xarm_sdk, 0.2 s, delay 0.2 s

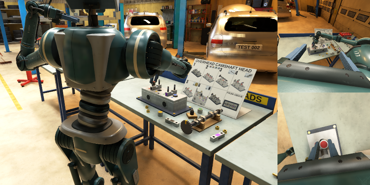R 602 -27 132, 16 30 -94, 89 -45 1, 28. L 239 270 531, 55 -77 -31, -81 -58 0, 110. Base. Camera -661 -530 554, 84 41 -35, 43 -90 -1
right.set_servo_cartesian([602.4, -27.5, 132.1, 179.2, -20.0, 63.7])
right.set_gripper_position(219)
left.set_servo_cartesian([238.8, 269.9, 531.4, -180.0, -71.8, -54.5])
left.set_gripper_position(850)
base.move(0.0, 0.0, 0.0)

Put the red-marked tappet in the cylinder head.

right.set_servo_cartesian([599.5, -26.4, 123.7, 179.4, -19.8, 63.6])
right.set_gripper_position(143)
left.set_servo_cartesian([238.7, 270.0, 531.4, -180.0, -71.8, -54.6])
